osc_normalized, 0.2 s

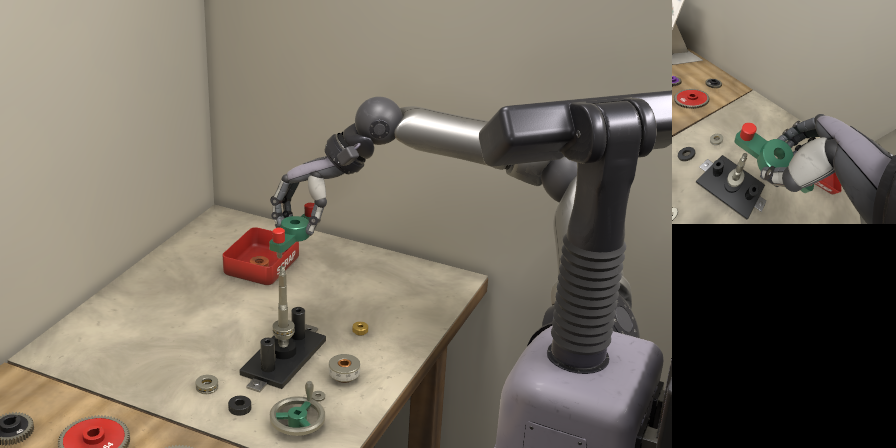R 540 -220 1071, -1 39 -92, 100 1 0, 37, tips 13 15 104, 17 64 105, 3 64 105, -11 57 101. Base. Camera -151 1012 1848, 40 -78 -48, -89 -46 1

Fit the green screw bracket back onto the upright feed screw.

[0.008, 0.120, -0.052, 0.000, 0.000, 0.000, 0.45, 0.000, 0.000, 0.000, 0.000, 0.000, 0.000, 0.000, 0.000, 0.000, 0.000, 0.000, 0.000, 0.000, 0.000, 0.000]
